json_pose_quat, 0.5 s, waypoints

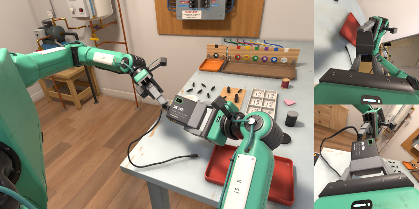R 555 -62 139, -18 94 -29, 74 32 58, 75. L 500 11 167, 8 -93 -36, -51 -35 79, 34. Camera 245 -489 527, 35 77 -54, 88 -47 -10
{"right": {"position": [0.555, -0.062, 0.139], "rotation": [0.314, -0.283, -0.750, -0.508], "gripper": 0.075}, "left": {"position": [0.500, 0.011, 0.167], "rotation": [0.537, 0.801, -0.196, 0.180], "gripper": 0.034}}

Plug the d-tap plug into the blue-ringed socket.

{"right": {"position": [0.551, -0.052, 0.142], "rotation": [0.318, -0.288, -0.749, -0.506], "gripper": 0.065}, "left": {"rotation": [0.546, 0.792, -0.204, 0.182], "gripper": 0.024}}
